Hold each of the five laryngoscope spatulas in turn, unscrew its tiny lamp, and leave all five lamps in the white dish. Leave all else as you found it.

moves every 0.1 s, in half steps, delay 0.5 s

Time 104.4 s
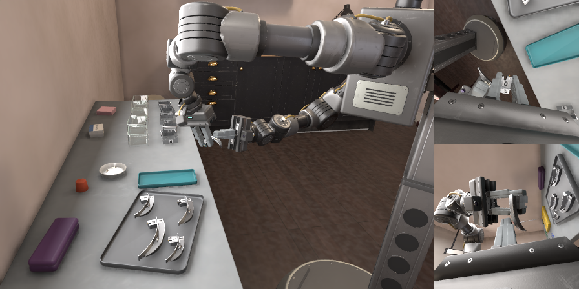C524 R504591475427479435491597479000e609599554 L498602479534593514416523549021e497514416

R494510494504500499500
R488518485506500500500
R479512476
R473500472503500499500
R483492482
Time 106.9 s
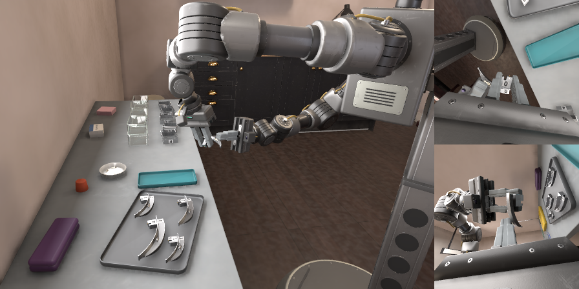C524 R505594474427481434491598481000e609599555 L497603478533593514416522549021e497514416

R502516501
R488512485
R484504480
R484500478
R490498480
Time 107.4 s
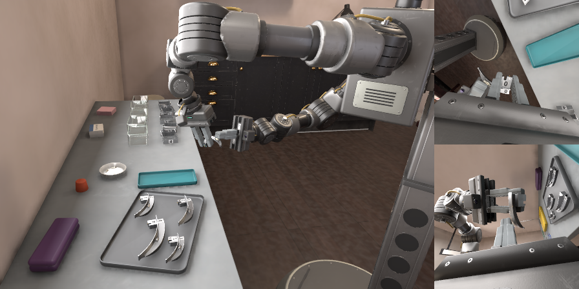C524 R506592475427482434492598482000e610599556 L498602479534593514416523549021e497514416

R499492489
R510486501
R529488527
R545494547
R538498538
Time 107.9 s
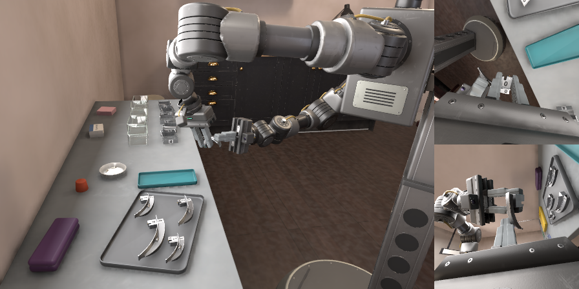C524 R504593472427481434491598481000e608599553 L497603478533593514416523549021e497514416

R518498516
hold
hold
hold
R504500506500500500510 L491500503496510505500
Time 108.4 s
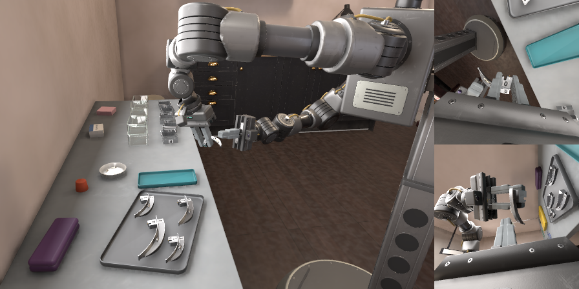C524 R509592476427482434492598482000e612601558 L497603478534593514416523549021e497514416

R509500509 L478502509494520511500
R513500513 L460502514491532516500
R513500513497500501516 L447504518489542521500
R516500516 L436506521487552527500
R520500517498500499510 L431508523486558529500
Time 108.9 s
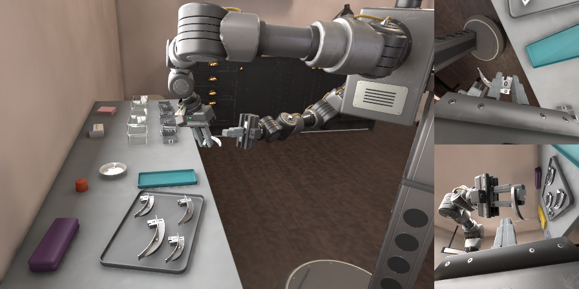C524 R511592478427482434492598482000e614601560 L497603478534593514416523549021e497514416

R523500520 L429510525488562530500
R527500522497500501510 L430512527491562527500
R526500523 L430514525496562526500
R524500523497500501508 L433514524499562523500
R523500520 L435516523499564521500e502512520
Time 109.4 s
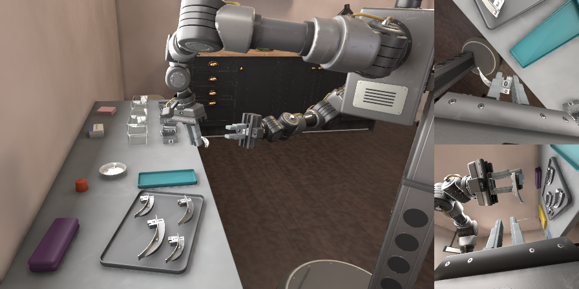C524 R513592480427481434492598481017e617602562 L487604482522598499431517570021e496510432

R521500518498500499506 L434520522501566517500e499526510
R518498516 L435524523501566515500e497528501
R515500513500500500503 L437524519502566513500e496534494
R513500511 L439526518503566511500
R510500508 L438528515503566509500e496534488
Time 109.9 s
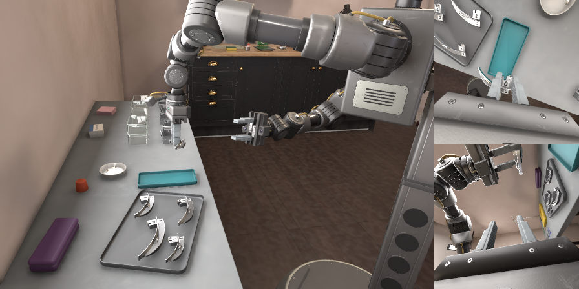C524 R520592487427480435491597479045e624604568 L468607488494599487478511597021e497508450

R507500504 L439532513503568509500e496536488
L437532511501568509500e497544491
L438534509501568509500e499544496
L439536507501566509500e501548503
L439534505502564507500e504552514
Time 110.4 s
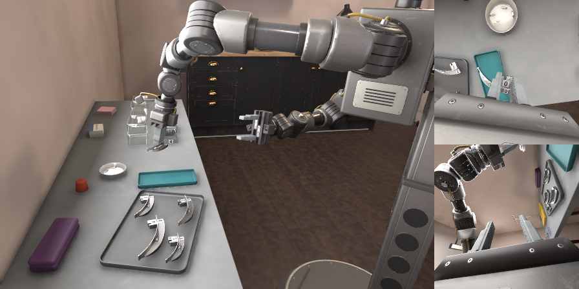C524 R524592490427480435492597479054e627604571 L454612493479598495527510596021e497515450

R500500500 L444534502500558506500e510558527
L456528500500546506500e509552530
L468520502501534504500
L483508501501518503500
hold
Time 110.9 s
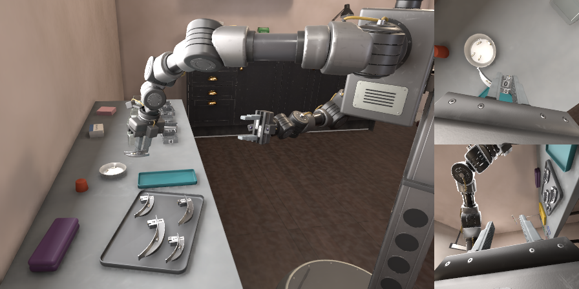C524 R525592491427480435492597479054e628605572 L439620495474596510574513566021e497525450

hold
L501500498
hold
hold
L499506504506500494500
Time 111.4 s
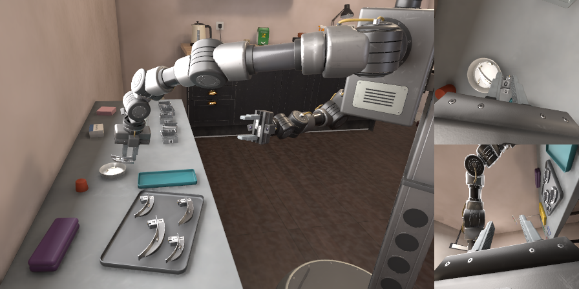C524 R524592491427480435492597479054e628605572 L429627496476595519592516536021e499536457

L496510507513500487500
L492512510516500484500e527564545
L494506511515500486500e526562530
L500504506522502492500e503526486
L503500503530502497500e482492441
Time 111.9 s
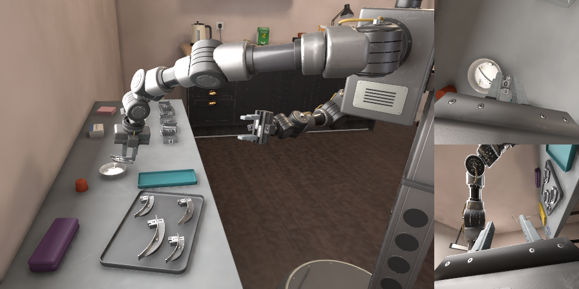C524 R524592491427480435492597479054e628605572 L429627496477595521592514536021e499537457

L500496500536500499500
L500494500534500499500
L500496500522500499500
hold
hold
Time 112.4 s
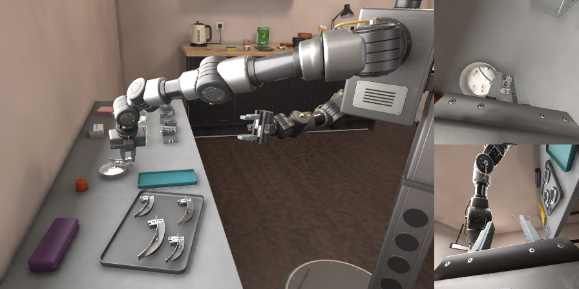C524 R524592491427479435492597479054e628605572 L428629498486593534593501536021e503547462

hold
L500500500
hold
hold
hold
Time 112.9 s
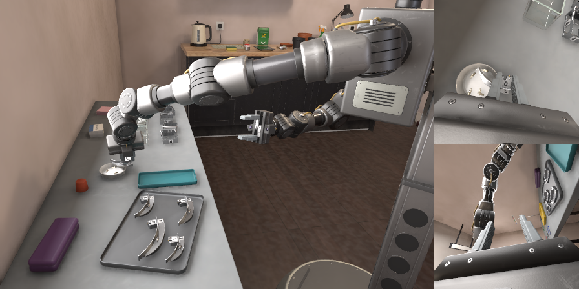C524 R524592491427480435492597479054e628605572 L428628498487585551593493536021e500546449

L501472498500498500500
L505450491500494500500
L518450472499478497500
L535468453496460494500
L546482439494448494500
